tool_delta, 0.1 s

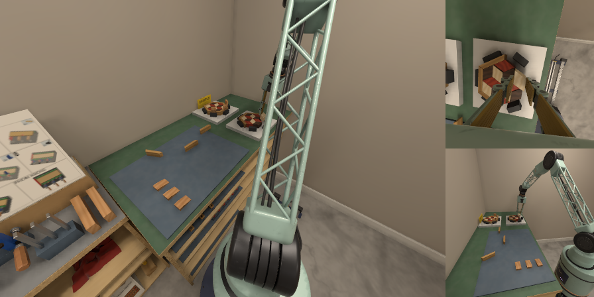R 289 491 937, -10 99 7, 78 12 -61, 35. Base. Head -52 41. Camera 601, 0 66 75, 100 0 0

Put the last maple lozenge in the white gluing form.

R500502517500500500494 B500500500
